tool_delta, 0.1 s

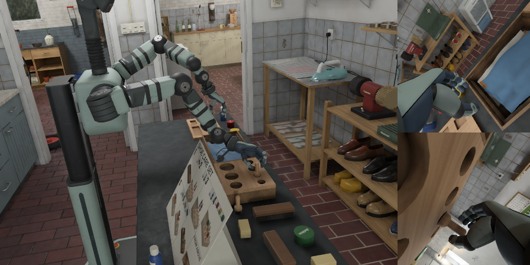R 177 624 1107, 28 41 -87, 95 4 32, 33, tips 12 17 104, 18 61 105, 4 62 105, -10 62 102. L 46 546 1516, -21 98 -3, -97 -21 -15, 36, tips 13 -15 105, 18 -63 105, 4 -64 105, -11 -64 102. Base. Camera 728, -3 39 92, 100 8 0

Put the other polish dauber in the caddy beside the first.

R499500497500500500501t500500500i500500500m500500500r500500500 L500500500500500500501t500500500i500500500m500500500r500500500 B500500500
